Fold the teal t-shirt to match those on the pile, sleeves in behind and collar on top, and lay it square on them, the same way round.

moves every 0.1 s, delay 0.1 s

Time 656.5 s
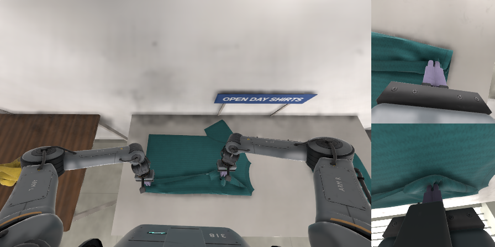C569 R558712247500590457600499500004e612602264 L445714234500590457400500500004e385610258 E502569

R500500489 L500500490 B511500500
R499500489 L499501489 B510500500
R499500490 L499501489 B509500500
R500500492 L499500491 B509500500
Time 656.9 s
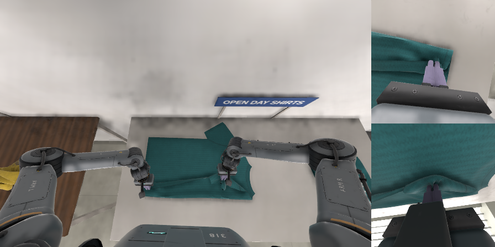C569 R557712243500590457600499500004e613602262 L445714229500590457400500500004e385611256 E502569

R500500492 L500500492 B508500500
R500500493 L500500494 B507500500
R500500493 L499500494 B506500500
R500500495 L499500495 B505500500
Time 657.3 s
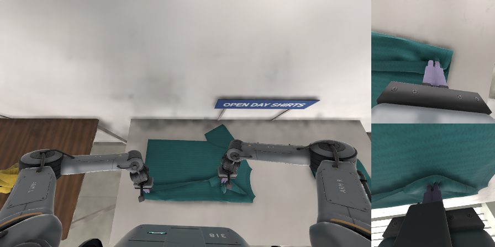C569 R557712240500590457600500500004e613603261 L445714226500590457400500500004e384611254 E502569

R500500497 L500500496 B504500500
R500500497 L500501497 B503500500
R500500498 L500501498
R500500499 L500500499
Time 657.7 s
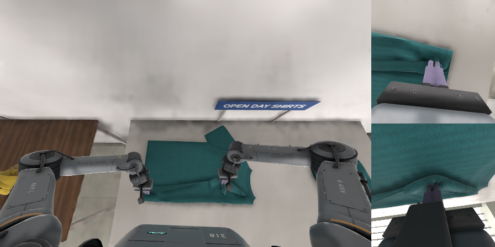C569 R557712238500590457600500500004e614603260 L445714224500590457400500500004e383612254 E502569

hold
hold
hold
R500494495496500500500 L500498497496500500500
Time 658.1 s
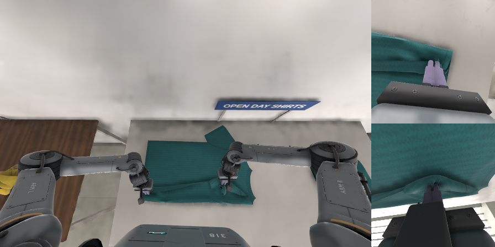C569 R557712237500590457600500500004e614603260 L445714224500590457400500500004e383612254 E502569

R500489489492500500500 L500495494492500500500
R499488488491500500500 L500494494491500500500
R500488487491500500500 L500495494491500500500
R500488487491500500500 L499495493491500501500
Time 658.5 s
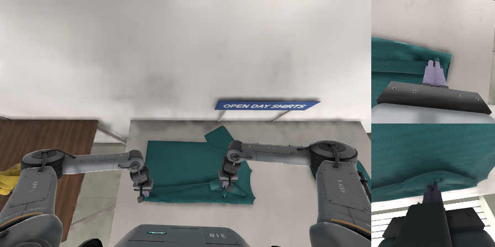C569 R557708233500585447600500500004e614603261 L445712221500585448400500500004e384612255 E502569

R500488488491500500500 L500495493491500501500
R500487488491500500500 L500494493491500500500
R499487488491500500500 L500494493491500500500
R499488487491500500500 L500495493491500500500
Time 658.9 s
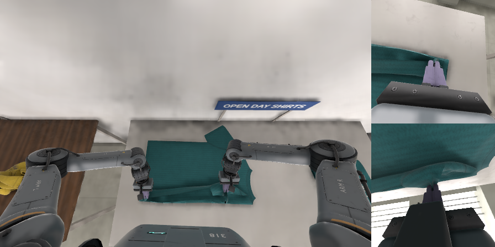C569 R557701227500576435600500500004e613603262 L445710218500576435400500500004e387613256 E502569

R500489488491500500500 L500495494491500500500
R500494494490500501500 L501496496490500500500e510500510
R500499500489500501500e488503508 L500499499489500500500e515498516
R500501503489500500500e483502513 L500500501489500500500e518499516
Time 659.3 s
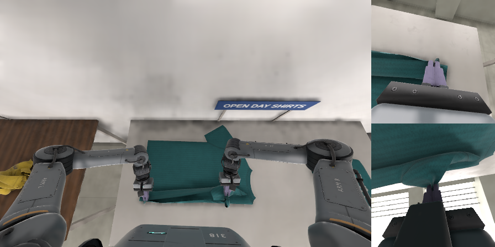C569 R557698224500565424600500500004e610604263 L445708216500565424400500500004e392614261 E502569

R500501503489500500500e480501515 L500500501489500501500e519501514
R500501501489500500500 L500500500489500501500
R500501502489500500500 L499500499489500500500e520504511
R500501502488500500500e476506511 L499500499489500500500e523502512
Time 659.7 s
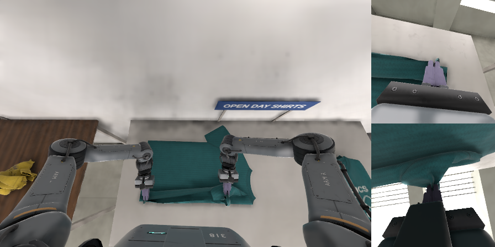C569 R557699225500551414600500500004e601606268 L445708216500551414400500500004e401615266 E502569

R500502502489500500500e471504514 L500500501489500500500
R500502503489500500500e470504513 L500500500489500500500e526507508
R500501502490500500500e470505510 L500500499489500500500
R500500501494500500500
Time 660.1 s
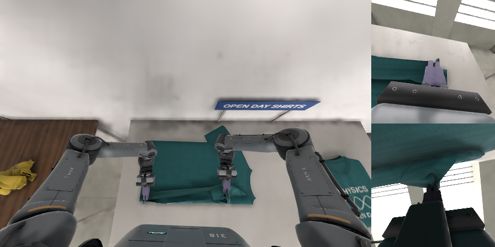C569 R557699226499537407600500499004e591607273 L445708216500537407400500500004e409617269 E502569

hold
hold
hold
hold
R501488494 L499494498e497495504
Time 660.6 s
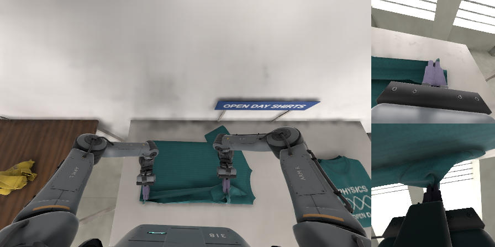C569 R557700226499534406600500499004e587608274 L445708216500535406400500500004e412618270 E502569

R501475487 L499487496499500501500e492492504
R502471485500499499500 L500485496
R502471486 L499485495
R501471485e522485496 L498485495
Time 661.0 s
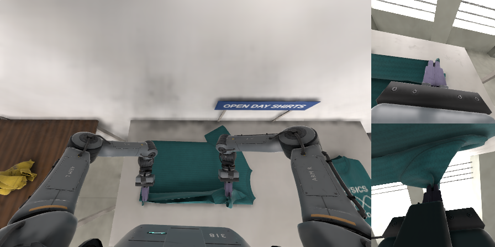C569 R558691221500535406600500500004e595603273 L445704215500534406400500500004e409615271 E502569

R502472485e522483495 L499486495
R502478482 L499487492
R501485479 L499489489
R501488477 L498490488
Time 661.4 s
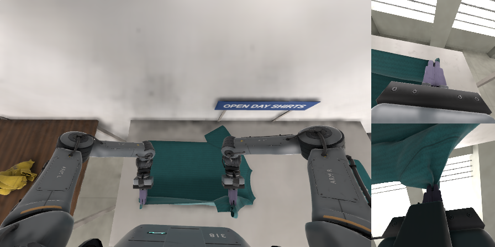C569 R558679214501535406600499500004e605597270 L445697212500534406400500500004e403612270 E502569

R502489478 L499491489
R502496483 L499497491
R501504487 L499502492
R501507488 L500504493
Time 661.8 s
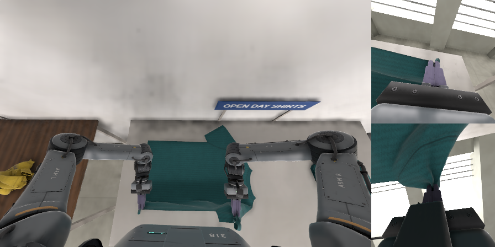C569 R559675204500534406600500500004e610598266 L444694207500534406400500500004e400612268 E502569

R501508488 L500505493
R502508488 L500505493
R501507488 L500505493
R501507488 L500505493
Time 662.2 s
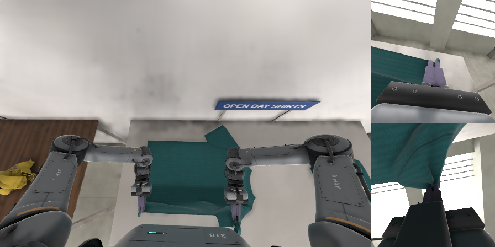C569 R559678200500534406600500500004e611601265 L444696204500534406400500500004e400613267 E502569

R501507489 L499504493
R501504493 L499503496
L500501499
hold
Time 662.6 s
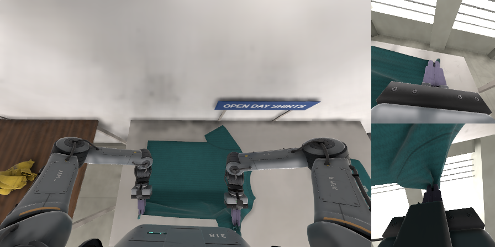C569 R560681195500534406600500500004e611603263 L444698201500534406400500500004e400615266 E502569

hold
R500500500
hold
hold
hold
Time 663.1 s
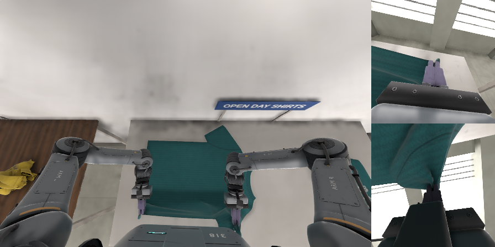C569 R560681195500534406600500500004e611603263 L444698202500534406400500500004e400615266 E502569

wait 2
R500501506 L500501503
R500502512e495496507 L500501506
R500503517e493495508 L500501508
R500504518e493497507 L500501509
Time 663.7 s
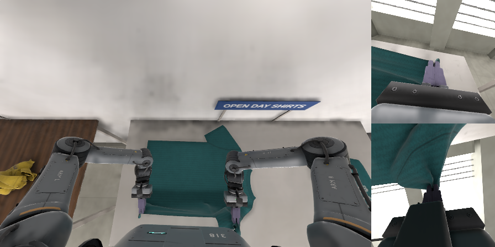C569 R560682198500534406600500500004e610603265 L444698203500534406400500500004e400615266 E502569

R499506519 L500502510
R499507521 L500503511
R499508523 L500504511
R500510524 L500505511
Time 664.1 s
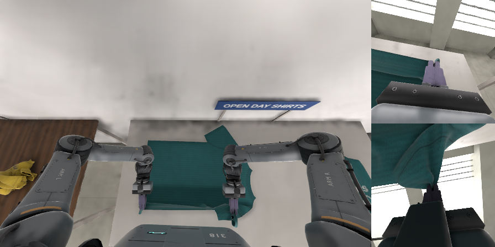C569 R559684208500534406600500500004e604602269 L444699208500534406400500500004e403614268 E502569

R500512523 L500505511
R499513522 L500505511500501500500
R499514521 L500506510
R500515520 L500507509
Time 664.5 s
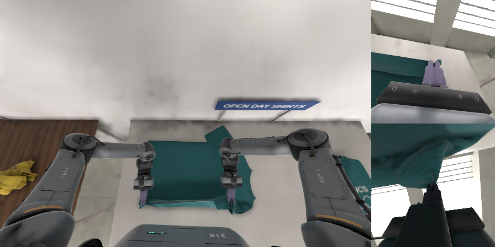C569 R559690218500534406600500500004e597604272 L444702213499534406400500501004e407615270 E502569

R500516517 L499507508
R500516515 L500507507e509500504
R500515513e482505504 L500506506e508500503
R500515511e482505503 L500506506e507501501
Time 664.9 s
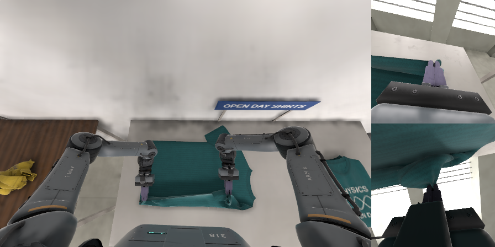C569 R559696225500534406600500500004e590606273 L444704216499534406400500501004e410616271 E502569

R500514509 L500506504
R500513506 L500506503
R500511505 L500505502
R500509504 L500504502
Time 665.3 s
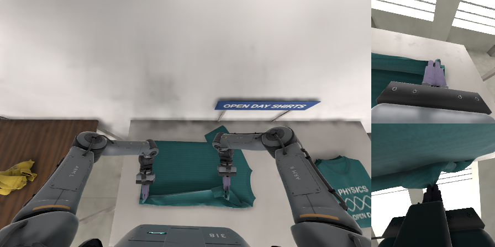C569 R559703229500534406600500500004e581611274 L444707218499534406400500501004e414617271 E502569

R499505502501500501500
R500502500
hold
hold
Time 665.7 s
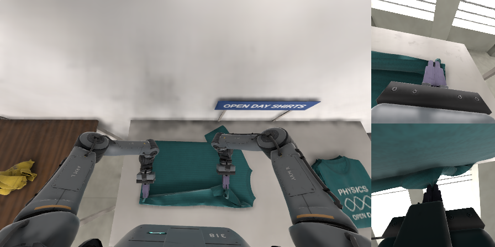C569 R559705230500535406600501500004e580611274 L444708219499534406400500501004e414617271 E502569

hold
hold
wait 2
R501502504499500499500 L499502501
R502504508 L498503503
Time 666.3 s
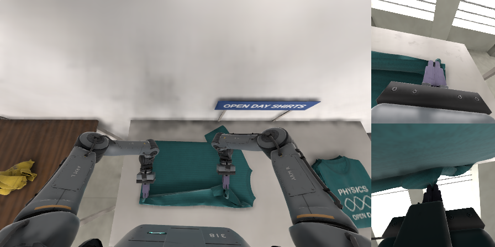C569 R559705230500535406600500500004e580611274 L444708219499534406400500501004e414617271 E502569

R502504510 L498502503500499500500
R503503510500501500526e488501503 L499502503501499499527
R502502506e492499503 L499502502
R501501503500500500540 L499501502500500500540
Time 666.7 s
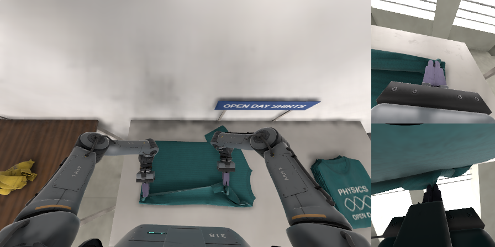C569 R560707235499534406600500499004e575613274 L444709220500535406400501500004e415618271 E502569

R501500501500500500540 L499500501500500500540
R500500501500500500540 L498500500500500500540
R499500502500500500534 L499500501500500500528
R500499503501500500500 L499499502
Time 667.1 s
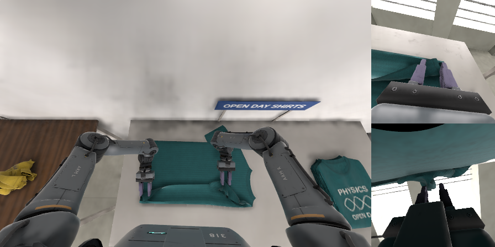C569 R560707235499534406600500499037e574612275 L443710220500535406400501500044e415617271 E502569

R500494509505500500500 L500494508505500500500
R500489518509500499500 L500489514509500500500
R499487523511500500500 L500487519511500500500
R499487522511500500500 L500486518511500500500
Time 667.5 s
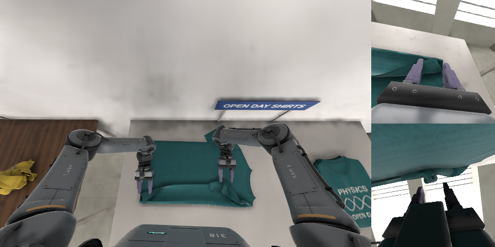C569 R560704241500543410600499499050e579607276 L443706225500543410400501500050e409613272 E502569

R500487521511500500500 L500486517511500500500
R499486521511500500500 L500487517511500500500
R499486522511500500500 L500487518511500500500
R499487522511500500500 L500487517511500500500
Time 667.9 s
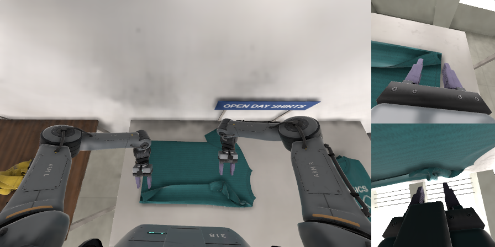C569 R559697250500558418600500499050e590597278 L443700233500558419400501500050e400604273 E502569

R499487521511500500500 L500487517511500500500e485478501
R500488519510500500500 L500487516510500500500e487481500
R500492512506500500500 L500492510506500500500e492490499
R499497503502500500500
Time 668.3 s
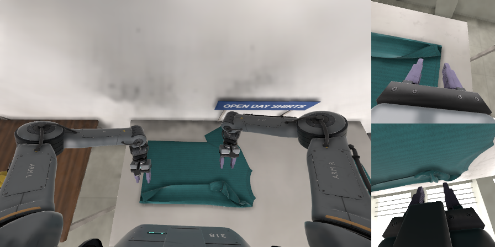C569 R559692260500570429600500499050e598587278 L443694240500571429400500500050e392595273 E502569

hold
L500500499500500500500
hold
R501501499 L500500500501500500470
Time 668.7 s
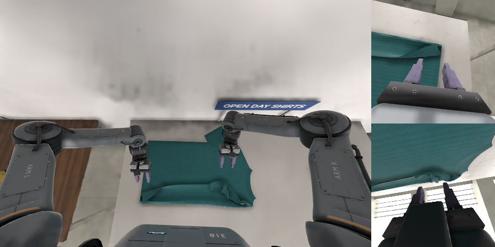C569 R559692260500570429600500499050e598587278 L443694240500571430400500500050e392595273 E502569

R501502494503500500500 L501502497503500500500
R501503489506500500500e514496494 L501503493506500500500
R501504485508500500500 L501504489508500500500
R501504483510500500500e524499486 L501505489509500500500
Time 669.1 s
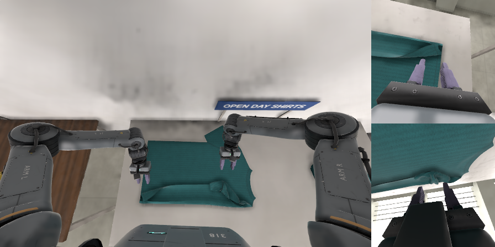C569 R559693255500576435600500499050e603586276 L443696237500577436400500500026e389594271 E502569

R501504481511500500500e527505481 L502506488511500500500
R502505479512500500500 L502506486512500500500
R501506477513500500500 L502506485513500500500
R501506476514500500500e522506479 L502507484514500499500
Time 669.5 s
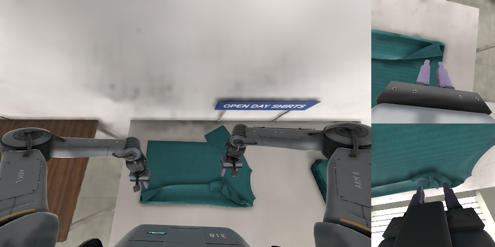C569 R560695247500585448600500499050e612587270 L444698232499586448400500501020e386595268 E502569

R501506475514500500500e523511475 L502507484514500499500e489509485
R501506475514500500500e521514473 L502507484514499500500e490514482
R502506476514500500500e519514472 L502507484514500500500e492515482
R502506477514500500500e516512475 L502507485514500500500e492515481
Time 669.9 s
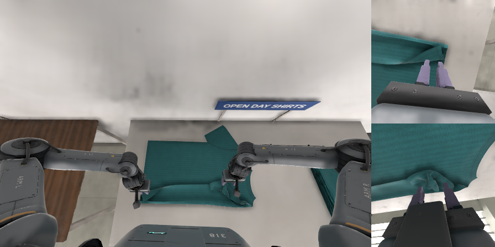C569 R560698236500595467600500500050e622592259 L445701225500595468400500500020e381599261 E502569

R501506478514500500500e514512474 L503506486513500500500e491518478
R501505479513500500500e514513471 L502506486512500500500e490517475
R501505480511500500500 L502506487512500499500e489512473
R501504482510500500500 L502505488511500499500e489507476
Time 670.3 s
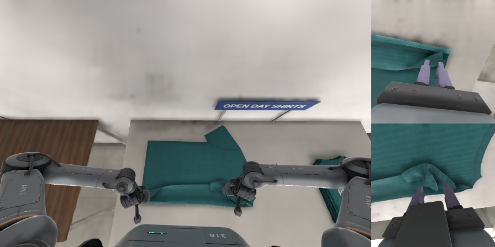C569 R561700225500599489600500499050e629598245 L446704218500599489400501500020e377607249 E502569

R501504485509500500500e513505472 L501504491509500500500
R501503488507500500500e514504469 L501503493507500500500
R501501494504500500500 L500501496504500500500
R500500499
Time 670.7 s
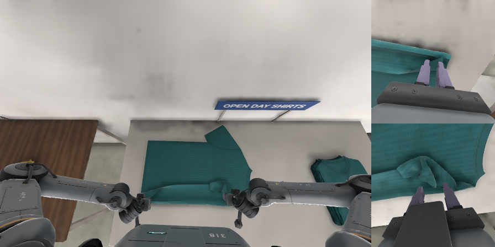C569 R562702220500600499600500499050e633600236 L446706214500600499400500500020e374609244 E502569

hold
hold
hold
hold
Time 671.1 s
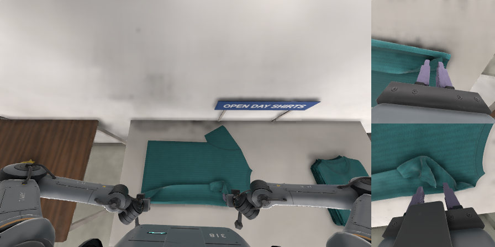C569 R562702220500600500600500499050e634600234 L446706215500600500400500500020e374608243 E502569

R500505500 L501503499500500500495
R500509499 L502506497
R500512498501499500500 L502508495e502505497
R499515499 L502510496e501506494
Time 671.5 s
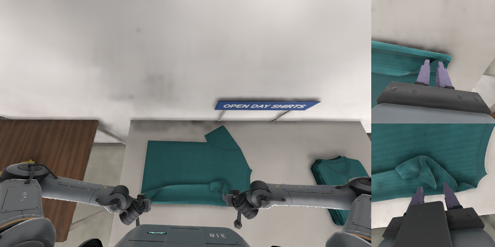C569 R561704220500600500600500500050e634601234 L447707214500600500400500500020e375609243 E502569

R499516498 L503510495e502507495
R499515498 L503509496e502507496
R500513499 L503508496e502505498
R499510499 L502507497
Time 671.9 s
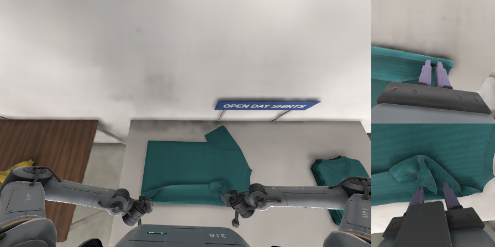C569 R561711219500600500600500500050e632604234 L448712212500600500400500500015e376612241 E502569

R500505500
hold
R500500500 L500500499
R500500500500500500480
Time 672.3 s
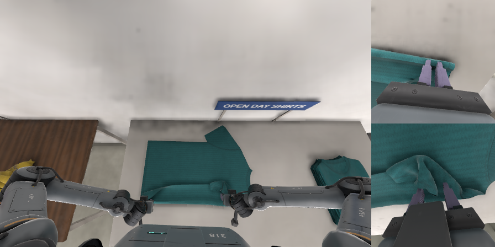C569 R561713219500600500600500500050e631605234 L448713211500600500400500500015e376613241 E502569

hold
hold
hold
hold
hold
